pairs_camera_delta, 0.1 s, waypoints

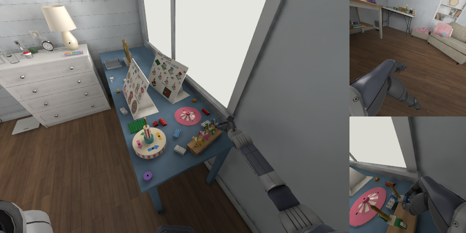R 268 53 825, -51 4 86, 75 -47 47, 5, tips 15 30 124, 16 56 126, 6 44 69, -10 40 61, -21 39 55. L -437 627 565, -65 17 75, 54 -60 60, 96, tips 15 12 123, 21 -106 124, 4 -106 125, -13 -107 122, -28 -104 102. Base. Head 3 45. Camera 1472, 0 -71 -71

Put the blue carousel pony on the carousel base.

R: position x=+0 y=-42 z=-42 rotation rx=-0.3 ry=+0.3 rz=-0.1 grip=-5 thumb thumb_x=+1 thumb_y=+13 thumb_z=-4 index index_x=+2 index_y=-12 index_z=-5 middle middle_x=+0 middle_y=+0 middle_z=-6 ring ring_x=-1 ring_y=+2 ring_z=-5 little little_x=+0 little_y=+1 little_z=-2 | L: position x=+0 y=+0 z=+1 rotation rx=+0.2 ry=-0.1 rz=-0.1 | base forward=+0 left=-1 turn_left=+0.0
